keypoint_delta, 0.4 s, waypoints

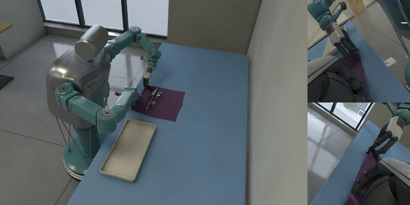R -118 1044 1188, -11 99 9, 42 -4 91, 34, tips 16 18 125, 21 67 126, 4 68 125. L -55 1023 1359, -15 99 -2, 19 5 98, 0, tips 13 -38 124, 21 -47 125, 2 -47 124. Base. Camera 1060, 0 66 76, 100 0 0

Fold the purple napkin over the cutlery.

R503506505507500516493500488t500508500i500490500m500492500 L500500500t506468485i497520489m503509495 B500500500
